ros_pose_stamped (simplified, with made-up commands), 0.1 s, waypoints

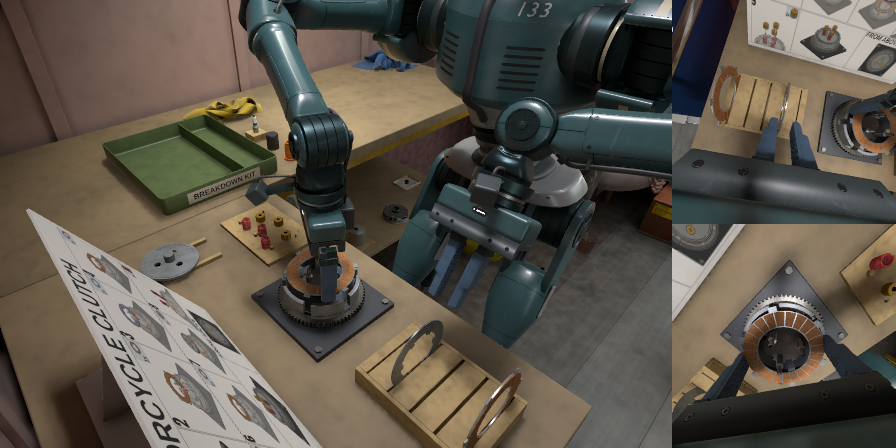R 473 -7 76, 1 -1 -100, -50 -87 1, 99. L 429 183 135, 51 0 -86, 0 -100 0, 18. Base. Camera 784 379 515, -54 -61 -58, -74 67 -1
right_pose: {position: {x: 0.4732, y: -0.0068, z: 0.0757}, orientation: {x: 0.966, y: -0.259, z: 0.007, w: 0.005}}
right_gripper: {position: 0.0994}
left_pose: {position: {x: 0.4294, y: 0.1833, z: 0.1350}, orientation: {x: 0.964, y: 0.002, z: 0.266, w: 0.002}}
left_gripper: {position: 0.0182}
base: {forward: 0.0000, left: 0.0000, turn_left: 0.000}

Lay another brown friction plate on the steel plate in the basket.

right_pose: {position: {x: 0.4727, y: -0.0068, z: 0.0694}, orientation: {x: 0.966, y: -0.259, z: 0.007, w: 0.005}}
right_gripper: {position: 0.0940}
left_pose: {position: {x: 0.4449, y: 0.1833, z: 0.1066}, orientation: {x: 0.964, y: 0.003, z: 0.266, w: 0.005}}
base: {forward: 0.0006, left: -0.0005, turn_left: 0.000}
